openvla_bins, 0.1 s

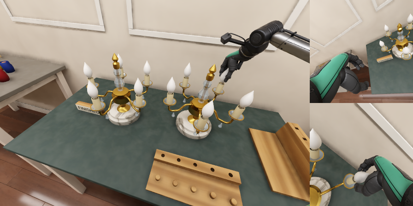R 326 -124 579, -6 78 62, 18 -61 78, 37, tips 15 20 124, 24 72 126, 7 72 125, -10 42 56, -22 42 51. L -433 -157 239, -4 76 65, 4 65 -76, 43, tips 15 -18 124, 24 -76 125, 6 -76 125, -10 -40 66, -21 -39 59. Base. Head -14 32. Camera 515, 4 -76 -65

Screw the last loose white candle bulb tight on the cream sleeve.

128 128 128 131 98 104 109 128 128 128 128 128 128 128 128 128 128 128 129 128 128 129 128 128 128 128 128 128 115 128 128 128 128 128 128 128 128 128 128 128 128 128 128 128 128 128 128 128 128
